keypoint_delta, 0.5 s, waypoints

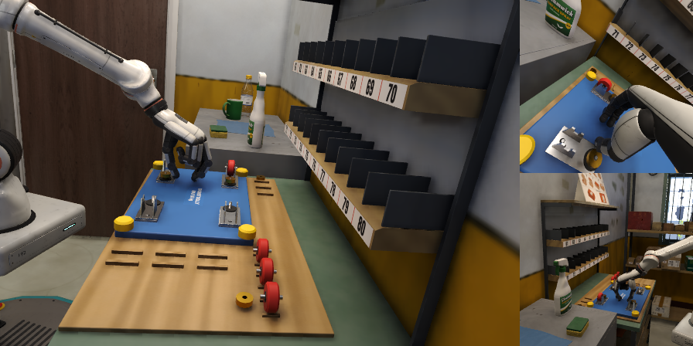R -177 364 1027, 3 100 0, 100 -2 8, 34, tips 22 40 176, 34 95 178, 9 95 178, -14 57 94, -30 56 84. Base. Camera 423, 4 31 95, 99 -12 0

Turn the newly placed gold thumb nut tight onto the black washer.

R452498500499502501507500502t500497500i500500500m500500500r500500499l500500499 B500500500
